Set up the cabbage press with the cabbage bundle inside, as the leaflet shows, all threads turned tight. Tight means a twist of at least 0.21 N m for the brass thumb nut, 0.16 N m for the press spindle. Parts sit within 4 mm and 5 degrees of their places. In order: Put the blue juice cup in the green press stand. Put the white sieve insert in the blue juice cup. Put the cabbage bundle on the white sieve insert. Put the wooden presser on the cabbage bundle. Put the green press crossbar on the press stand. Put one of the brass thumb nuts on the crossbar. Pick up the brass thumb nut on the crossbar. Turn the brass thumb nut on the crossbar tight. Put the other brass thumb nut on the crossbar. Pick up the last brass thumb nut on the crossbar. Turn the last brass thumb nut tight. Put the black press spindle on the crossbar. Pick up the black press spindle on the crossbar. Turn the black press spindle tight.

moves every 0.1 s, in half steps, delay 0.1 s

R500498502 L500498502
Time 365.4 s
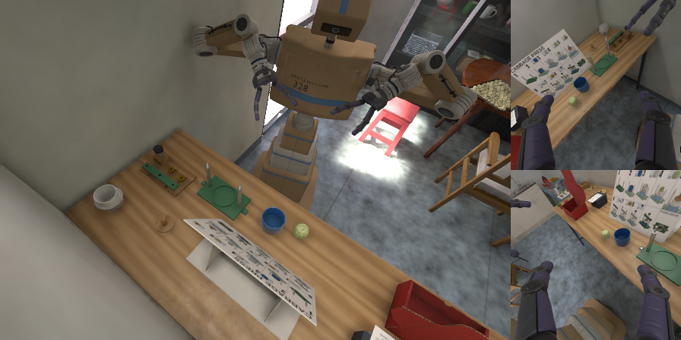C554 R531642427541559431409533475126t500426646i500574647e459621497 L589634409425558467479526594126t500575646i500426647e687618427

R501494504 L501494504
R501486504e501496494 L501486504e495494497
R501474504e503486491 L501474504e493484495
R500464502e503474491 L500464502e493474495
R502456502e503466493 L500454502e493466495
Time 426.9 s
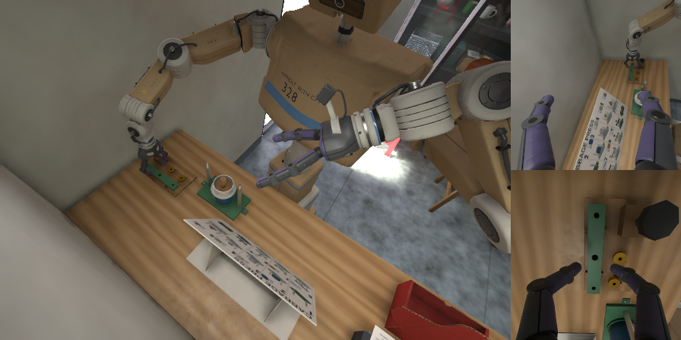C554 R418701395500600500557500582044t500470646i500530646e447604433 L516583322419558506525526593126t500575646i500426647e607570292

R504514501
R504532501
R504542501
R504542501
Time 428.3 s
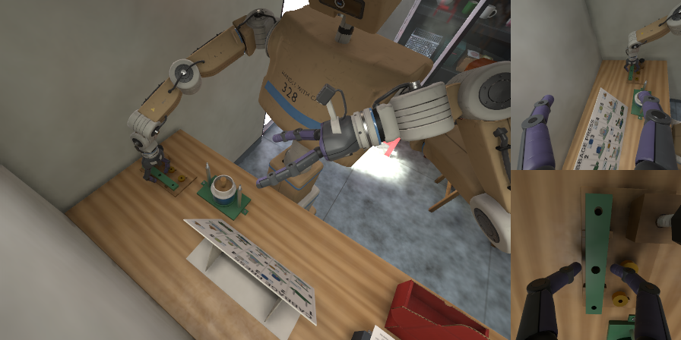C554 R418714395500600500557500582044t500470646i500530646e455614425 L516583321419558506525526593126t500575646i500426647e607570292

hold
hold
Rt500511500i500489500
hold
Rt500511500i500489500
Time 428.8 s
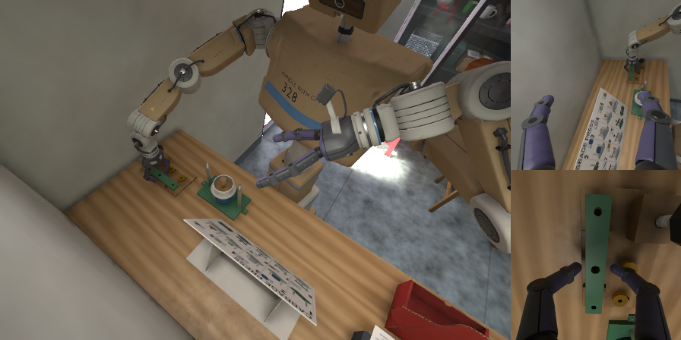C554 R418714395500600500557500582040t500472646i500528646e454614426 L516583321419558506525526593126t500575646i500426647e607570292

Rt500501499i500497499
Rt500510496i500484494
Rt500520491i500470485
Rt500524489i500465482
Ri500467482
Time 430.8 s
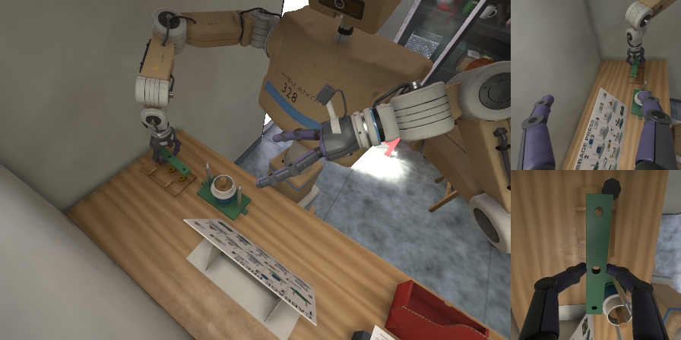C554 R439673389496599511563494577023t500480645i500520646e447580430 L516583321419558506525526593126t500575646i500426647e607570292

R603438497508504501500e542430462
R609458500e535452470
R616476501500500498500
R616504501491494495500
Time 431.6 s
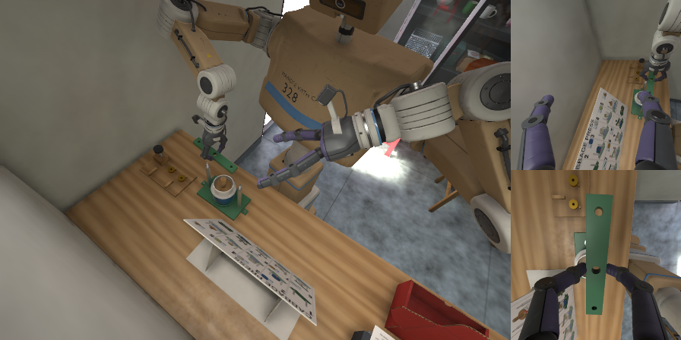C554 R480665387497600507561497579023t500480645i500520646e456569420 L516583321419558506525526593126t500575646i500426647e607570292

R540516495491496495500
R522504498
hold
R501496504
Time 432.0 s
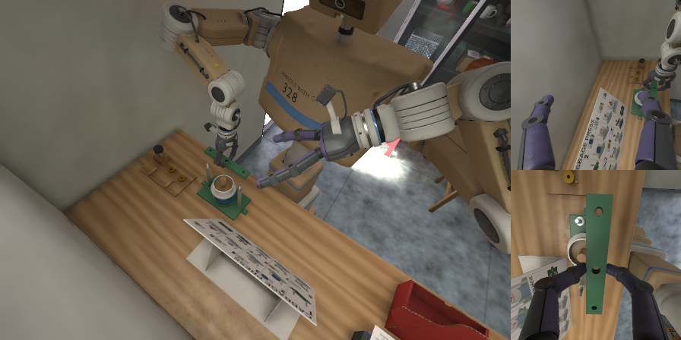C554 R489671385500600500558500582023t500480645i500520646e456574418 L516583321419558506525526593126t500575646i500426647e607570292

hold
hold
hold
hold
hold
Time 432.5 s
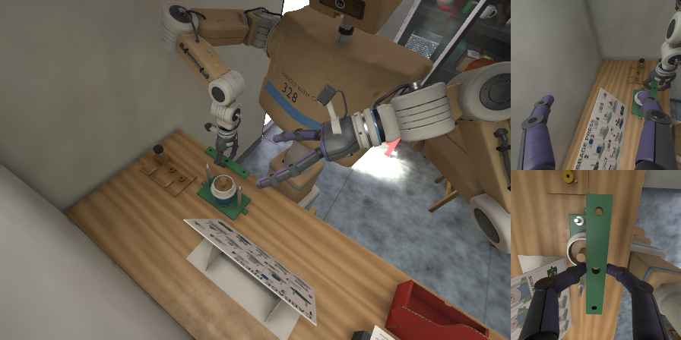C554 R489670386500600500558500582023t500480645i500520646e456574418 L516583321419558506525526593126t500575646i500426647e607570292

hold
R498498502
R496500503
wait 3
R496498488
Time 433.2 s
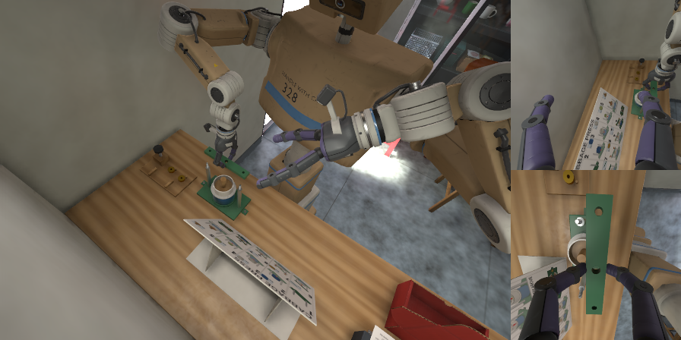C554 R489671385500600500558500582023t500480645i500520646e456574418 L516583321419558506525526593126t500575646i500426647e607570292

R492500475
R490504467
R491506469500498500500
R494510479
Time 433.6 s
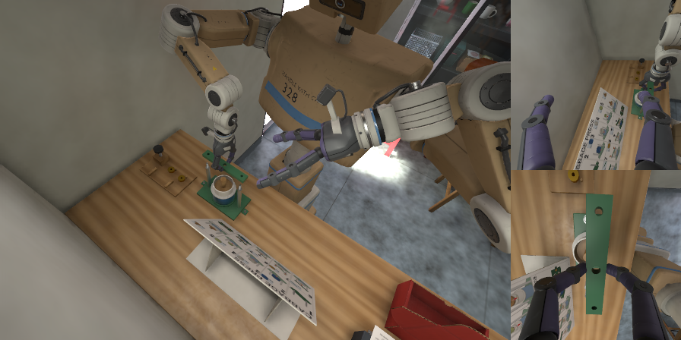C554 R487672381500600500558500582023t500480645i500520646e457575416 L516583321419558506525526593126t500575646i500426647e607570292

R498512490
R500508498
hold
hold
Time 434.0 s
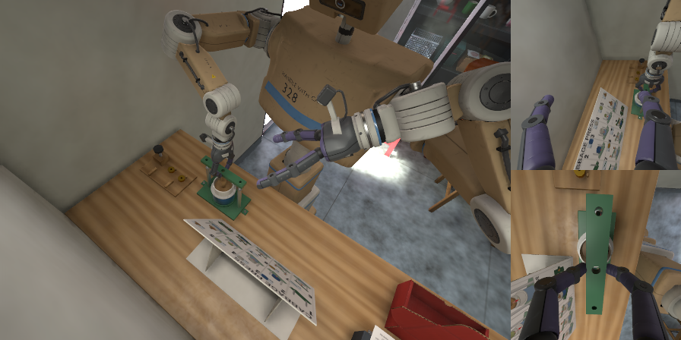C554 R486674377500600500557500582023t500480645i500520646e458577414 L516583321419558506525526593126t500575646i500426647e607570292

hold
R500498502
R500504502
R501508504
R501508504
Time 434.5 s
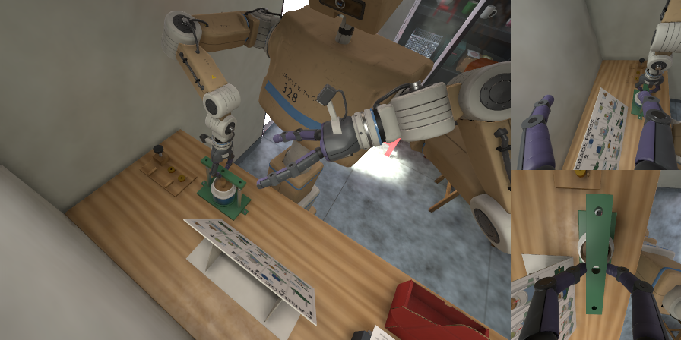C554 R486675377500600500557500582023t500480645i500520646e458577414 L516583321419558506525526593126t500575646i500426647e607570292

R501508504
R499508504
R499508504498502500500
R501508504
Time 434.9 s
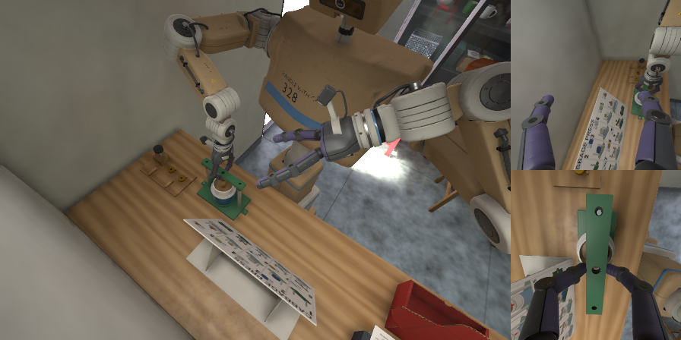C554 R486678377500600500557500582023t500480645i500520646e458579414 L516583321419558506525526593126t500575646i500426647e607570292

R501510504
R500510502e503504495
R500508502
R501506504
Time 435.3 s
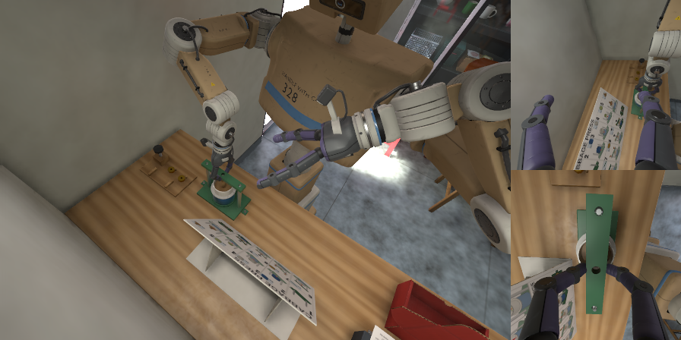C554 R486680377500600499558501582023t500480645i500520646e458581413 L516583321419558506525526593126t500575646i500426647e607570292

R501508504
R501508504
R500506502
R500502502
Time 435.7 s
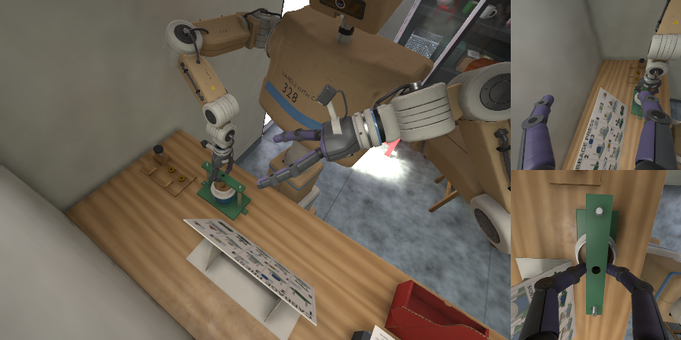C554 R486683377500600499558501582023t500480645i500520646e459582413 L516583321419558506525526593126t500575646i500426647e607570292

R501496504
hold
hold
hold
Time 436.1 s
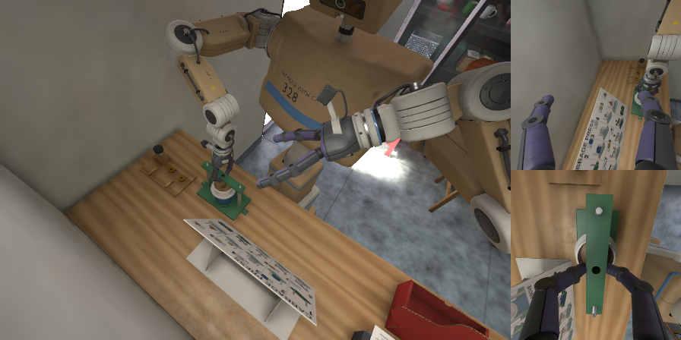C554 R486683377500600499558501582023t500480645i500520646e459582413 L516583321419558506525526593126t500575646i500426647e607570292

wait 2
R500498502t500515494i500477491
Rt500503499i500496499
Rt500498500i500501500
Rt500496500i500503500
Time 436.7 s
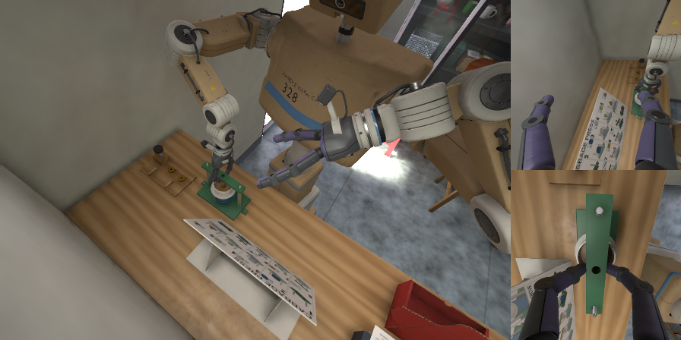C554 R486682377500600499558501582026t500479645i500521646e459582413 L516583321419558506525526593126t500575646i500426647e607570292

Rt500494500i500506500
Rt500493500i500507500
Rt500495501
Ri500503501
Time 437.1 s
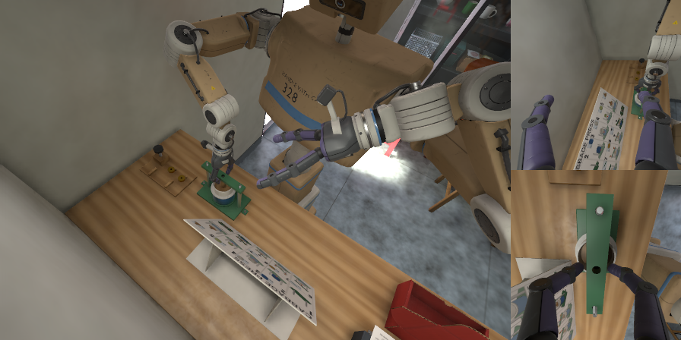C554 R486683377500600499558501582039t500472645i500527646e459582413 L516583321419558506525526593126t500575646i500426647e607570292

hold
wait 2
R499470504
R493442507500496500500
R468434526500488498500
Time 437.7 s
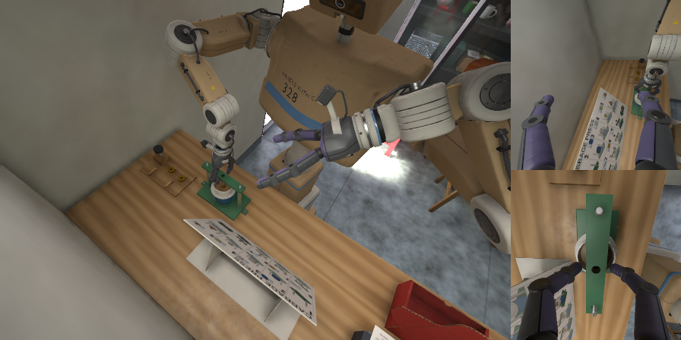C554 R486681377500600499558501582042t500471646i500529647e458581413 L516583321419558506525526593126t500575646i500426647e607570292

R439448545497480496500
R416472557495470497500
R408496556495466497500
R405520549498466498500
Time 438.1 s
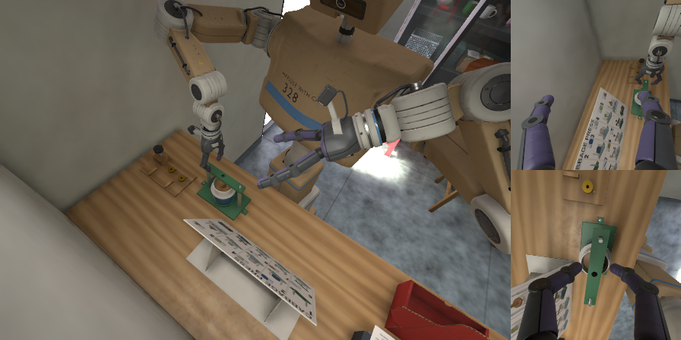C554 R475671384502600497546502589042t500471646i500529647e450573427 L516583321419558506525526593126t500575646i500426647e607570292

R407538536500468500500e477518544
R409556527503472504500e484530525
R416564520503478506500e488550512
R422574517503484506500
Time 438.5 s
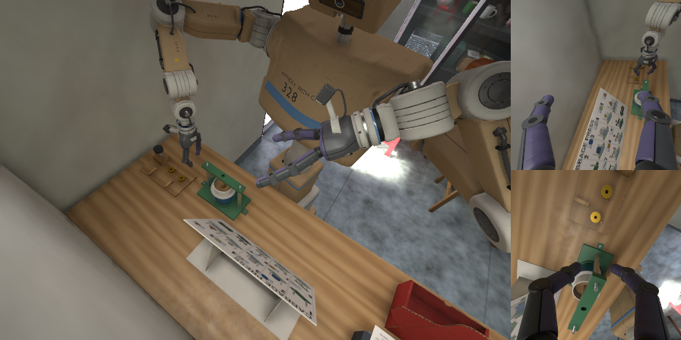C554 R456678392503600497525502597042t500471646i500529647e444577438 L516583322419558506525526593126t500575646i500426647e607570292

R430576516503488506500e499562492
R451574512503490506500e502566488
R471572509501492504500e506560487
R489558506e506550487
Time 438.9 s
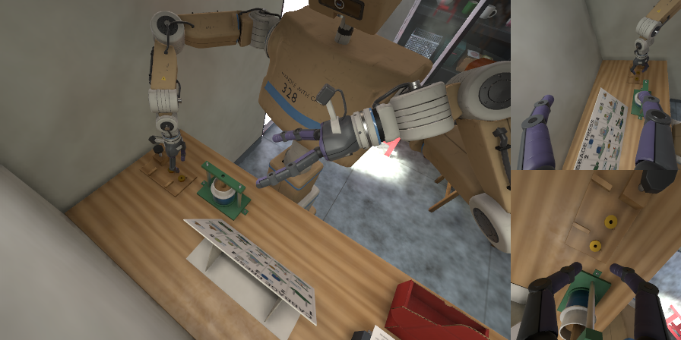C554 R441694395501600500515499599042t500471646i500529647e444589437 L516583322419558506525526593126t500575646i500426647e607570292

R498540502e508530487
R502522502e505522491
R502504500e503506491
Re501504494
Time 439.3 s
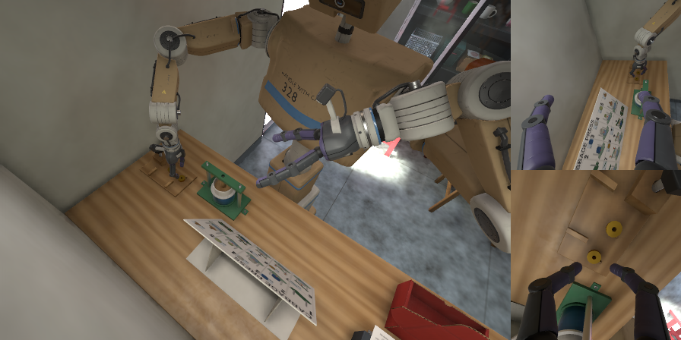C554 R440703395500600500514500599042t500471646i500529647e445596436 L516583321419558506525526593126t500575646i500426647e607570292

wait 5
R502496502
hold
hold
R502498502
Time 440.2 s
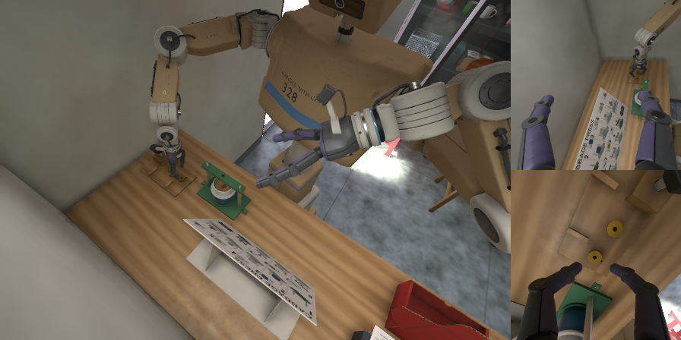C554 R440703395500600500514500599042t500471646i500529647e445596436 L516583321419558506525526593126t500575646i500426647e607570292

hold
R502500502
R502514500
R502532500
R504542499
R502542500e513546492
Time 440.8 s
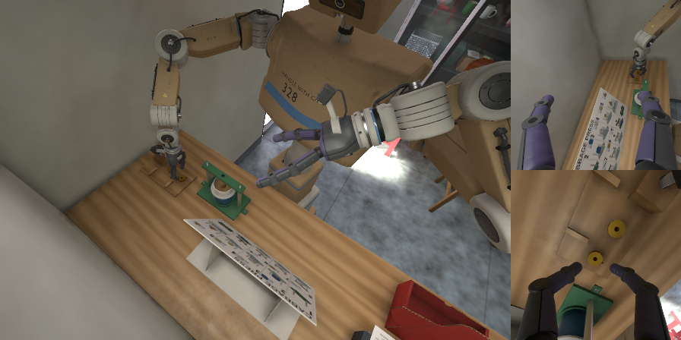C554 R440707395500600500514500599042t500471646i500529647e445599435 L516583322419558506525526593126t500575646i500426647e607570292

R500536502
R501528504
R502512502
hold
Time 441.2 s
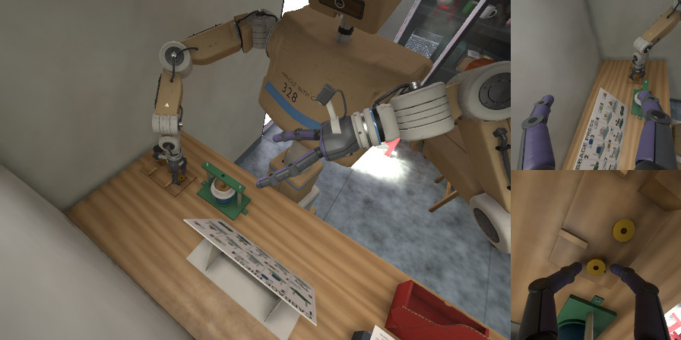C554 R440715395500600500514500599042t500471646i500529647e448606433 L516583321419558506525526593126t500575646i500426647e607570292

hold
hold
Rt500506500i500493500
Rt500502499i500496499
Rt500509498i500486496
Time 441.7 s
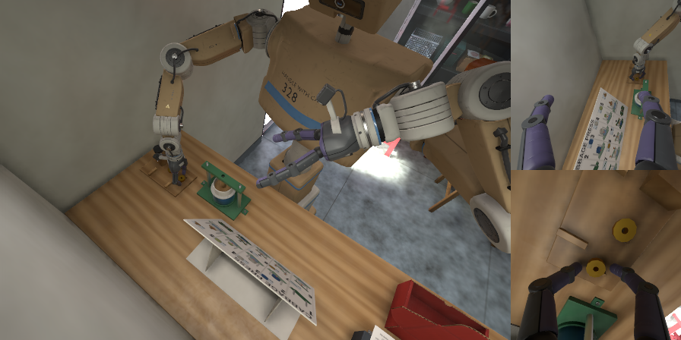C554 R440716395500600500514500599040t500472646i500528647e448606433 L516583321419558506525526593126t500575646i500426647e607570292

Rt500505500i500494500
Rt500503501i500497501
Rt500501500i500497500
Rt500509496i500484494
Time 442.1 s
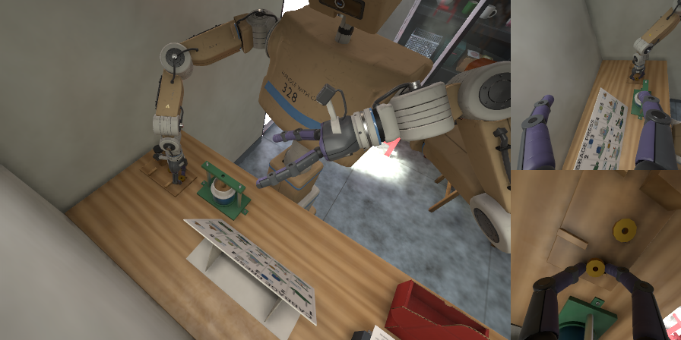C554 R440716395500600500514500599027t500478646i500521646e448606433 L516583321419558506525526593126t500575646i500426647e607570292

Rt500517493i500474488
Rt500519492i500472487
Rt500520492i500472487
hold
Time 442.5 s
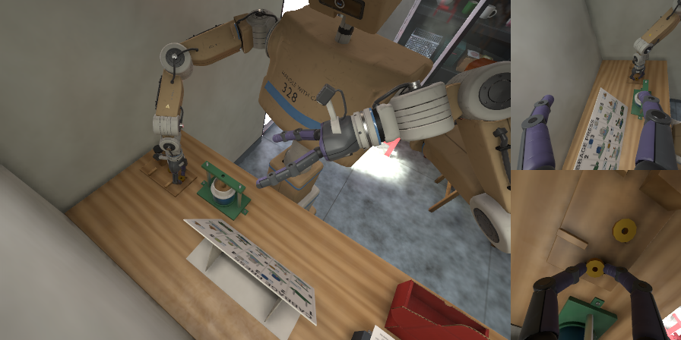C554 R440716395500600500514500599022t500479645i500518645e448606433 L516583321419558506525526593126t500575646i500426647e607570292

hold
R502468502500494500500t500520492
R508438497500486500500
R523420482502464502500
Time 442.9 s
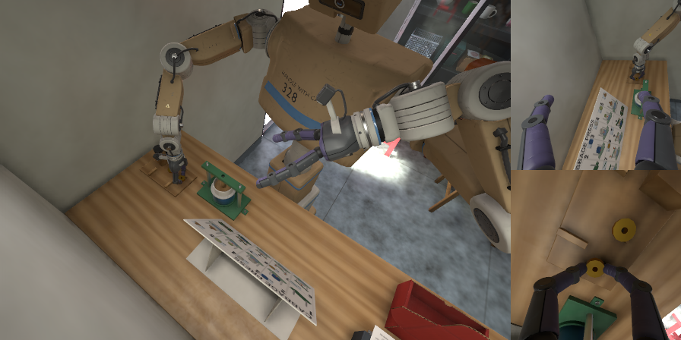C554 R440714395500600500512500599022t500479645i500518645e447605434 L516583321419558506525526593126t500575646i500426647e607570292

R543418464504440501500
R560424445506424499500
R569434438508418499500
R573440437508416499500
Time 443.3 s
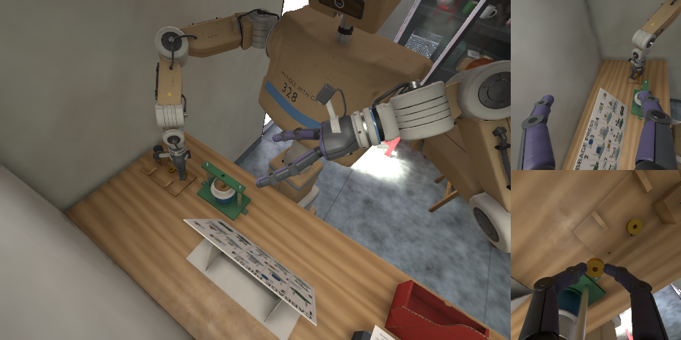C554 R447698388499600502475498597022t500480645i500518645e448593429 L516583322419558506525526593126t500575646i500426647e607570292

R573440439508412497500
R572442447505412495500
R573444453503410495500
R575444463501410494500
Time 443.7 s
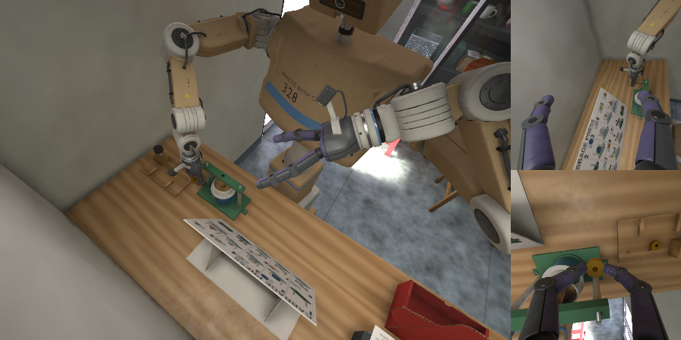C554 R462686375498600506423495564022t500480645i500518645e457583415 L516583321419558506525526593126t500575646i500426647e607570292

R577446473501412494500
R580448482499410494500
R586452492497410494500
R589454501497412494500
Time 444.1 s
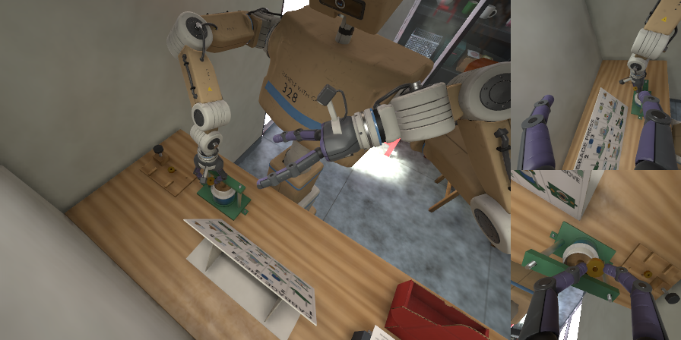C554 R478675368498600505400498504022t500480645i500518645e466573408 L516583321419558506525526593126t500575646i500426647e607570292

R595458508495412495500
R582470515495422497500
R565482515497434496500
R534502510500458498500
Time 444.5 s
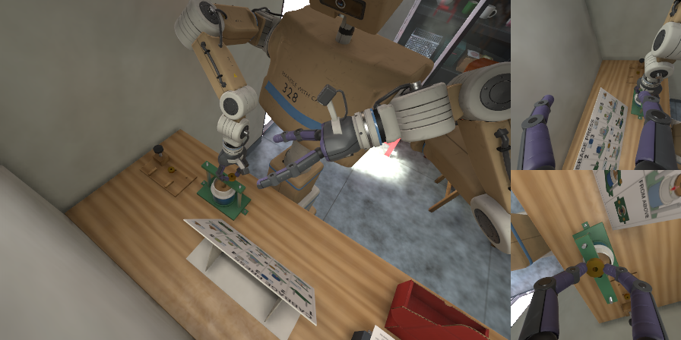C554 R497668368499600501416499445022t500480645i500518645e473564405 L516583321419558506525526593126t500575646i500426647e607570292

R513516506500480498500e511508490
R503516504e505508493
hold
hold
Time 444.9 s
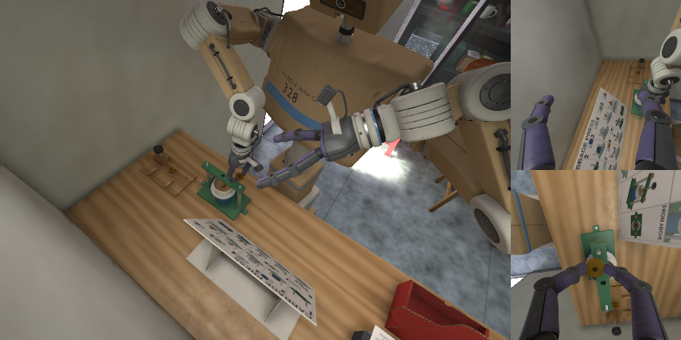C554 R501670369499600500429500430022t500480645i500518645e476564403 L516583321419558506525526593126t500575646i500426647e607570292

hold
hold
hold
hold
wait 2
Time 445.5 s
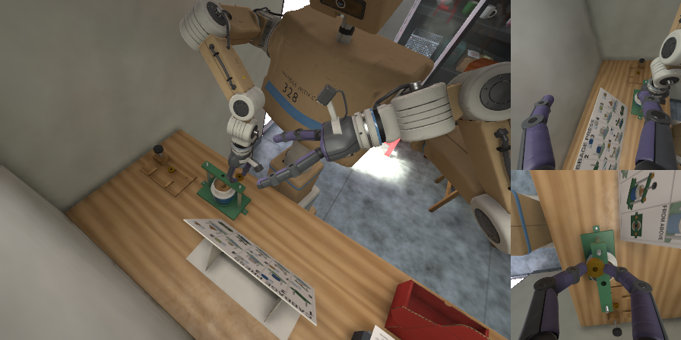C554 R501670369500600500428500430022t500480645i500518645e476564403 L516583321419558506525526593126t500575646i500426647e607570292

R497498505
hold
hold
hold
R505502491
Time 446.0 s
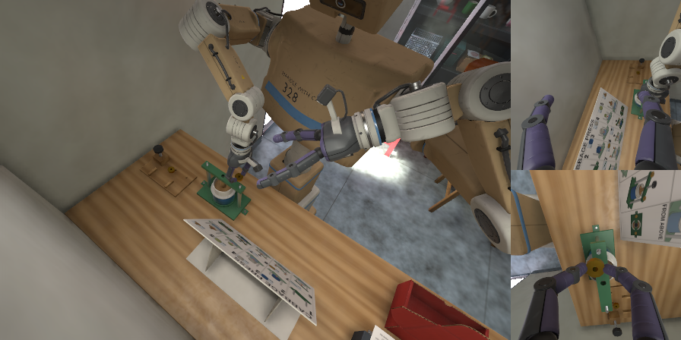C554 R501670370500600500428500430022t500480645i500518645e476564404 L516583321419558506525526593126t500575646i500426647e607570292

R507510481
R508516485
R505516493
R502510500
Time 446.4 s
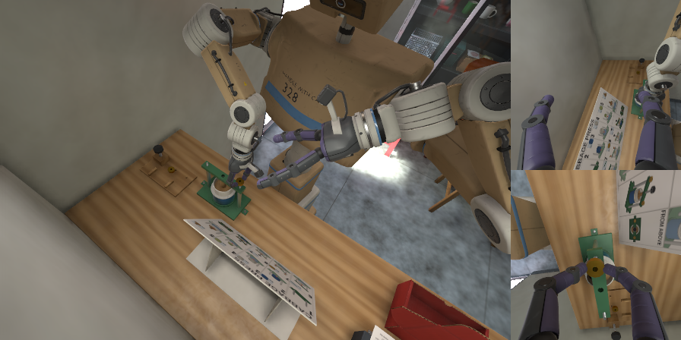C554 R502673366500600501428500430022t500480645i500518645e478566401 L516583321419558506525526593126t500575646i500426647e607570292

hold
hold
hold
R501498504
R499502504
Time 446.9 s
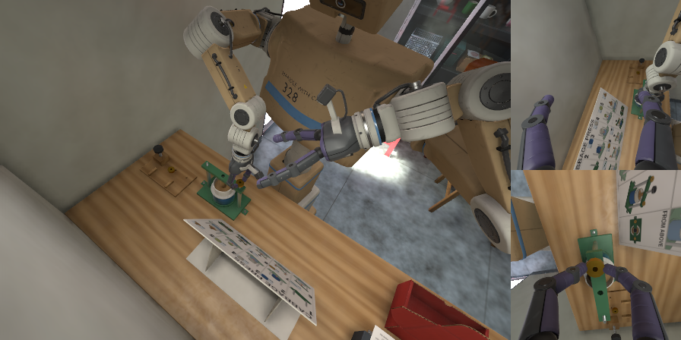C554 R502674366499600500428500430022t500480645i500518645e478568401 L516583321419558506525526593126t500575646i500426647e607570292

R499506504
R501508504
R501496504
hold
